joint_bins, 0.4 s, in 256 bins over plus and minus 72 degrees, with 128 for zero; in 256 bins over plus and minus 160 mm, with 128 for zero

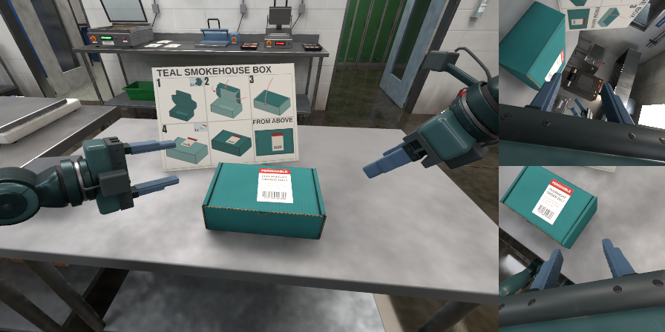R joints 107 67 -84 121 -80 70 13, 444 -189 198, 41 41 -81, 70 -72 -1, 60. L joints 6 62 0 133 84 -34 -91, 445 182 174, 67 -72 -18, 24 -2 97, 60. Torso joints 317. Base. Head 5 36. Camera 117 7 411, 81 7 -58, 8 -100 0

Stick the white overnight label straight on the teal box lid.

done
